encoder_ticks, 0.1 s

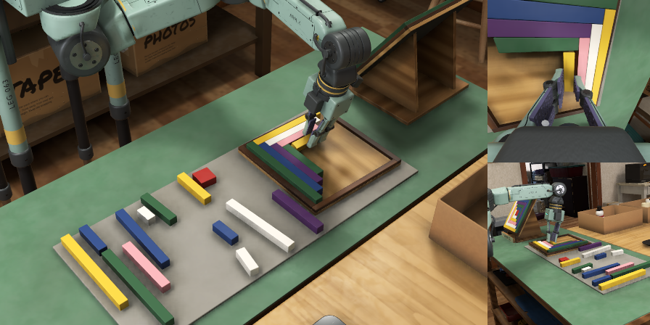R joints -75 105 92 87 -108 -104 81, 647 287 848, -26 1 -97, -96 5 26, 17. Torso joints 569. Base. Camera 1419 -580 1769, -57 50 -66, 66 75 0
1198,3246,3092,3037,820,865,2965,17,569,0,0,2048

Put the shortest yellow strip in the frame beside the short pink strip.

1199,3245,3092,3041,820,866,2961,11,569,0,0,2048
